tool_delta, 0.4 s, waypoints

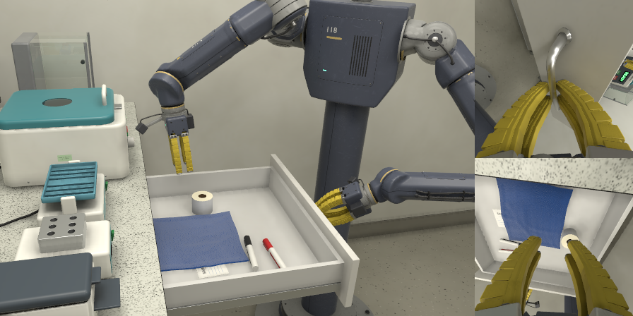R -134 546 1121, 14 99 -7, -25 10 96, 46. L 258 698 1125, -83 54 13, -56 -82 -14, 7. Camera 729, 1 42 91, 100 -4 0

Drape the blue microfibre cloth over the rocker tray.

R497484593495507506499 L498501500500499500493
